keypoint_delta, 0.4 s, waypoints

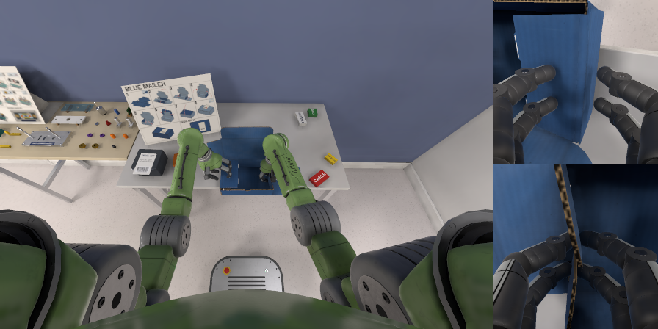R 106 779 414, 0 100 0, -100 0 -4, 0, tips 18 -4 146, 18 10 146, -18 3 145, -18 -11 146. L -110 719 400, 32 95 1, -95 32 -2, 40, tips 18 28 146, 18 -28 147, -18 -27 146, -18 28 147. Base. Head 0 58. Camera 798, 0 85 53, 100 0 0

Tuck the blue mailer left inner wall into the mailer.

R500503499505499500496499500t500509495i500486494m500488495r500514494 L532527501435497497450525497t500500500i500500500m500498501r500500500 B500500500 E499500
